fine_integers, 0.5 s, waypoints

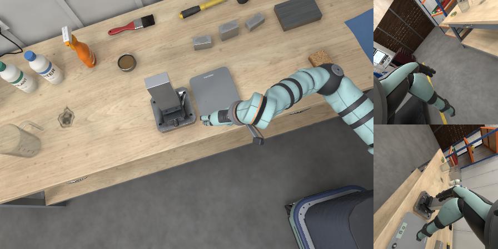R 497 -511 258, -8 -27 -96, 97 -25 -1, 81, tips 13 -10 103, 18 89 104, 3 90 105. L 478 -9 316, 0 0 -100, -100 0 0, 81, tips 13 10 103, 18 -89 104, 3 -90 105. Camera 554 -249 1105, 5 -31 -95, -95 27 -14
49721,-51057,25755,23329,18120,-3415,8060,1262,-1043,10327,1783,8903,10426,340,8965,10527,47799,-914,31598,-22218,22203,46,8060,1267,1029,10332,1784,-8902,10426,340,-8952,10525

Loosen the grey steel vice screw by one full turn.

54050,-49947,26782,21351,17132,-4862,8060,1258,-1031,10331,1785,8896,10429,337,8961,10529,47799,-901,31576,-22217,22210,34,8060,1267,1029,10332,1784,-8902,10426,340,-8952,10525
